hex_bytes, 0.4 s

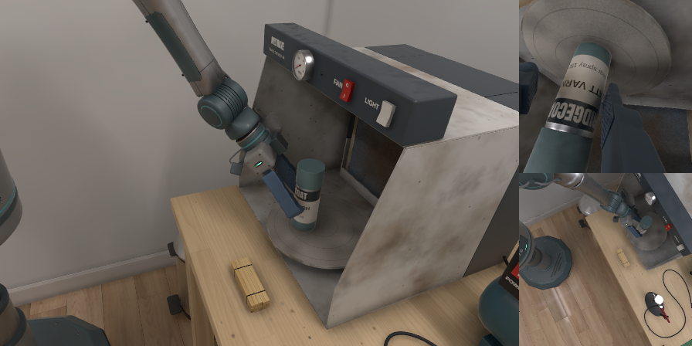R 107 458 642, 68 73 -12, 17 1 99, 74. Camera 554, 2 54 84, 100 -4 0

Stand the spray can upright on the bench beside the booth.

7AB7FF8828017F88002D8
